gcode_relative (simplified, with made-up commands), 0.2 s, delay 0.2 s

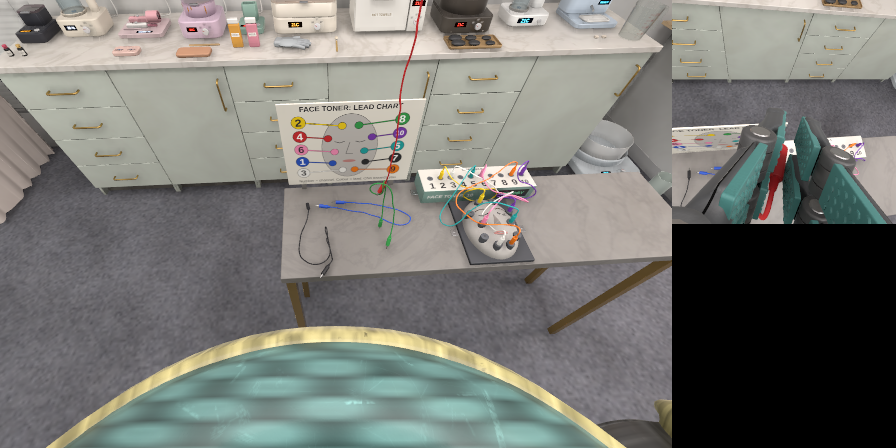R 733 -145 740, 61 -17 -77, -27 -96 0, 11. Base. Camera 124 -1 809, 60 0 -80, 0 -100 0

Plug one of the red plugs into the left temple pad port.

G91 G1 X-1.0 Y-6.7 Z14.5 A0.0 B0.0 C0.0 S1.9
